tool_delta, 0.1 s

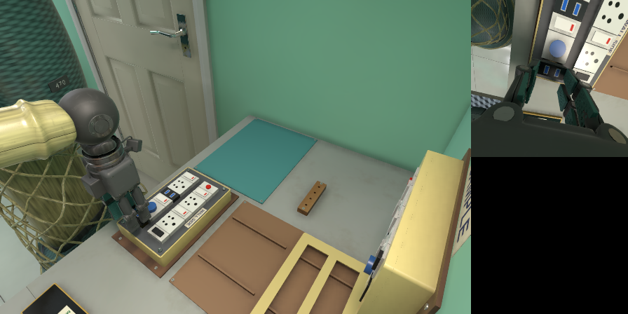R -236 455 378, 0 100 0, 80 0 -60, 43. Camera 1321, -2 64 77, 100 4 0

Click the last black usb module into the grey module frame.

R499500503500500500490
